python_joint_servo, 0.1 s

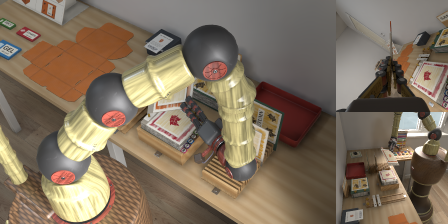R joints 45 41 15 119 68 88 -123, 452 -60 1086, 40 91 -6, 54 -29 -79, 1. Torso joints 319. Base. Camera -253 -620 2075, 49 45 -75, 61 -79 -8
arm.servo_j([0.794, 0.709, 0.256, 2.076, 1.190, 1.544, -2.141])
arm.gripper.move(0.001)
torso.move(0.319)
base.move(0.000, 0.000, 0.000)

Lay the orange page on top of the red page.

arm.servo_j([0.795, 0.745, 0.300, 2.106, 1.273, 1.520, -2.123])
arm.gripper.move(0.000)
